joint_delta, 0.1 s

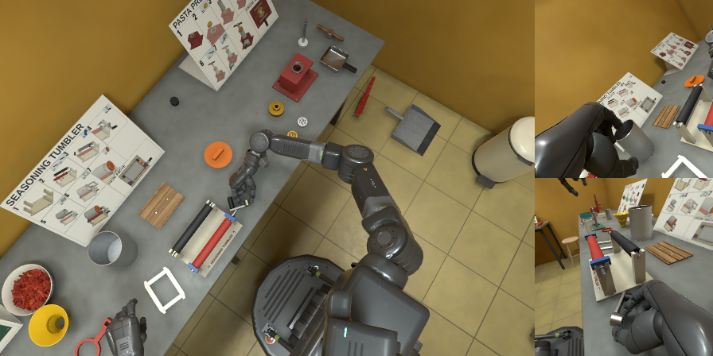R joints 44 41 -50 70 111 -74 -31, 438 -178 22, -55 41 -73, 61 79 -2, 7, tips 16 32 124, 15 63 125, 7 45 63, -10 42 56, -22 42 51. L joints 47 85 -50 126 71 -24 14, 452 255 240, 38 -26 -89, -74 50 -46, 25, tips 15 -19 124, 15 -75 125, 6 -44 74, -10 -40 66, -21 -39 60. Torso joints 281. Base. Camera 213 5 1225, 17 -23 -96, -82 -58 -1

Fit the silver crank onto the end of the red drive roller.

R526515487525490487606493t500509498i501491498m500500500r500501499l500500500 L500500500500500500500501t500500500i500500500m499500500r500500500l500500500 B500500500
